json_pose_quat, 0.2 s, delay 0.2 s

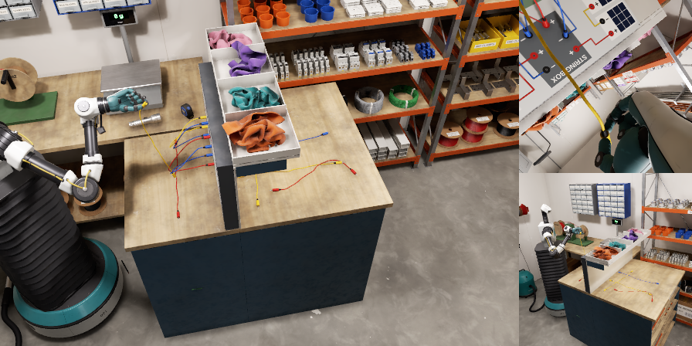R 426 -514 498, 24 -96 14, 96 21 -19, 1, tips 17 35 106, 19 58 109, 7 45 62, -10 43 56, -22 42 51. Base. Camera -464 -1761 1691, 53 42 -73, 60 -80 -3
{"arm": {"position": [0.426, -0.514, 0.498], "rotation": [0.547, 0.351, 0.553, -0.521], "gripper": 0.001, "thumb": [0.017, 0.035, 0.106], "index": [0.019, 0.058, 0.109], "middle": [0.007, 0.045, 0.062], "ring": [-0.010, 0.043, 0.056], "little": [-0.022, 0.042, 0.051]}, "base": [0.000, 0.000, 0.000]}

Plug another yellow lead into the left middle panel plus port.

{"arm": {"position": [0.462, -0.501, 0.466], "rotation": [0.542, 0.354, 0.570, -0.507], "gripper": 0.000, "thumb": [0.021, 0.060, 0.089], "index": [0.024, 0.034, 0.089], "middle": [0.007, 0.044, 0.063], "ring": [-0.011, 0.043, 0.055], "little": [-0.021, 0.041, 0.051]}}
